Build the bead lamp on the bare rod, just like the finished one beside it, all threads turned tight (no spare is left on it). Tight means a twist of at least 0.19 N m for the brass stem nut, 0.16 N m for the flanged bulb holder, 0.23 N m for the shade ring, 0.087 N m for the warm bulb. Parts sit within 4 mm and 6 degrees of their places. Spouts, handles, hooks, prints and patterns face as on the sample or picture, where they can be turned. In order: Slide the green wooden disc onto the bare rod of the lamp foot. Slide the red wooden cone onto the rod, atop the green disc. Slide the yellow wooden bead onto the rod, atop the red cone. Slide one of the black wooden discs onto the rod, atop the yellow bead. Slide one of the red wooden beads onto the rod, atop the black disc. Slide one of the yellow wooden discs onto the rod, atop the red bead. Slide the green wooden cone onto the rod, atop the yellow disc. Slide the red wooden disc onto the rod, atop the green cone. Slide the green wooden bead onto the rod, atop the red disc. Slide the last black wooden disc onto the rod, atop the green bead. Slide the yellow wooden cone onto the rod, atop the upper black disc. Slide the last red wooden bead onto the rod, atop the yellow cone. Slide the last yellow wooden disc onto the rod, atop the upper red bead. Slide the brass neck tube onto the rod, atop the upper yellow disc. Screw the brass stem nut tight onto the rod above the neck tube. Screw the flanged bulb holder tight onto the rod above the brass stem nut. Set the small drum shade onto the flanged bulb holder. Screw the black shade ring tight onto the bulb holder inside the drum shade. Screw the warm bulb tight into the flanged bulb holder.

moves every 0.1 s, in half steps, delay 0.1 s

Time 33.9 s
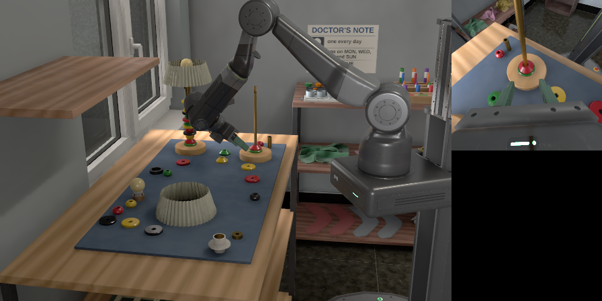C520 R502661693560571537552500415051e520549645

R417498441498488502500
R417498439500484502500
R420494436500482502500
R422492434500482502500
R424490432500480502500
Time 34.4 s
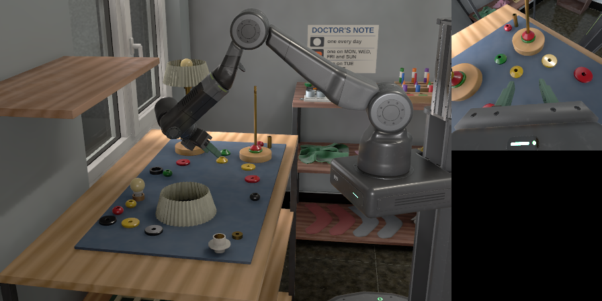C520 R481660678554572544564500423051e513555631

R425488430500480502500
R427484429498478502500
R429484427498476502500
R431482426500476502500
R432480424500476502500
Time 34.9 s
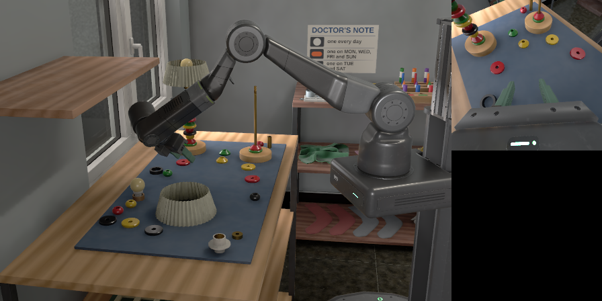C520 R460656658542573554579500438051e510561616

R434480424498476502500
R436478422498476502500
R436480420498474502500
R439482419498474502500
R441488417498474502500
